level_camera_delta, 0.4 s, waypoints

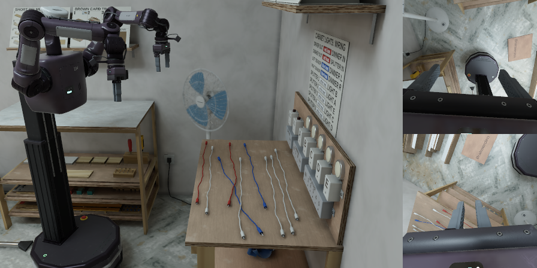R -339 375 1341, 1 97 -23, -48 20 85, 20. L -202 336 1798, 0 100 0, -29 0 -96, 110. Base. Camera 1622, 0 37 93, 100 1 0

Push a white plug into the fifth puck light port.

R490511487487453505501 L500500500500500500500
